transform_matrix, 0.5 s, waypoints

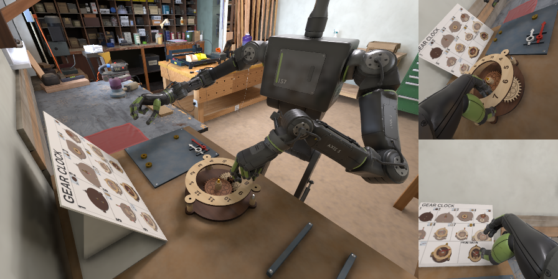R 563 -364 1028, 73 37 -57, 68 -45 58, 32, tips 15 23 124, 24 70 126, 7 70 125, -10 40 66, -22 39 59. L 468 46 932, -1 1 -100, -70 72 1, 25, tips 15 -28 124, 24 -67 125, 6 -68 125, -10 -43 56, -22 -42 51. Base. Camera 886 252 1362, -63 -55 -54, -67 75 2
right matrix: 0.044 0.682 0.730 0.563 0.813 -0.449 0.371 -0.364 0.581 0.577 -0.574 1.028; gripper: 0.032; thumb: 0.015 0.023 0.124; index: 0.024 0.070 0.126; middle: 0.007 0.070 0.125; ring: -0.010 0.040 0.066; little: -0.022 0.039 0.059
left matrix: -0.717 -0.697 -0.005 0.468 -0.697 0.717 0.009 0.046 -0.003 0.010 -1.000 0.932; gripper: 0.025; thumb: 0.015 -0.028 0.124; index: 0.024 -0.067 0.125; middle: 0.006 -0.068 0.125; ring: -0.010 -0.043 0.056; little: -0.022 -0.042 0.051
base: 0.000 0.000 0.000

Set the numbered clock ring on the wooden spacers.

right matrix: 0.043 0.682 0.730 0.562 0.814 -0.448 0.371 -0.363 0.580 0.578 -0.574 1.029; middle: 0.007 0.071 0.126; little: -0.021 0.039 0.059
left matrix: -0.775 -0.632 -0.003 0.468 -0.632 0.775 -0.007 0.044 0.007 -0.003 -1.000 0.926; gripper: 0.010; thumb: 0.019 -0.060 0.110; index: 0.022 -0.048 0.119; middle: 0.005 -0.052 0.118; ring: -0.010 -0.042 0.056; little: -0.022 -0.041 0.052
